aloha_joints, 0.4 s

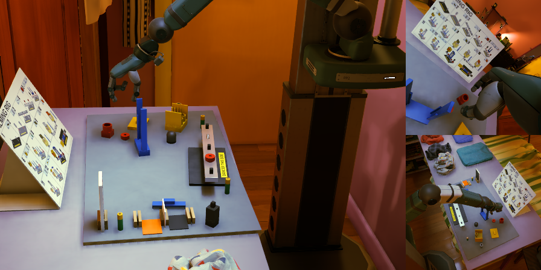R joints 91 51 82 10 0, 63 -683 156, 0 1 -100, -2 -100 -1, 26, tips 15 19 124, 15 75 125, 6 43 74. Torso joints 715. Base. Camera 1711 -646 885, -88 11 -46, 11 99 4
[1.588, 0.893, 1.437, 0.175, -0.001, 0.27, 0.015, 0.019, 0.124, 0.015, 0.075, 0.125, 0.006, 0.043, 0.074, 0.715, 0.000, 0.000, 0.000]

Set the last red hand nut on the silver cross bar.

[1.590, 1.053, 1.386, 0.056, -0.002, 0.27, 0.016, 0.018, 0.124, 0.015, 0.075, 0.125, 0.006, 0.043, 0.075, 0.715, 0.000, 0.000, 0.000]
